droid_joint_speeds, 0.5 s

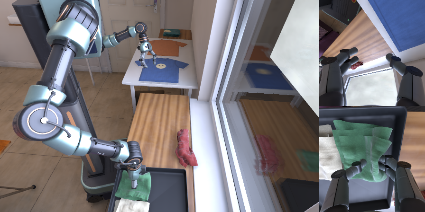R joints -47 54 97 56 -46 -70, 179 -472 44, 1 9 -100, 29 95 9, 23, tips 0 -21 145, 12 18 147, -12 20 146. L joints -8 23 124 44 -99 -131, 388 216 242, 14 -37 -92, 87 49 -7, 65, tips 0 42 145, 12 -40 146, -12 -40 146. Torso joints 826. Base. Camera 176 -884 846, 19 73 -66, 97 -24 1

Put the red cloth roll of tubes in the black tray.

[-0.05, 0.07, 0.05, 0.02, 0.02, 0.07, 0.63, 0.000, 0.000, 0.000, 0.000, 0.004, 0.000, 0.000, 0.000, 0.000, 0.00, 0.00, 0.00, 0.00, 0.00, 0.00, 0.49, 0.000, 0.000, 0.000, 0.000, 0.000, 0.000, 0.000, 0.000, 0.000, 0.000, 0.000, 0.000, 0.000]
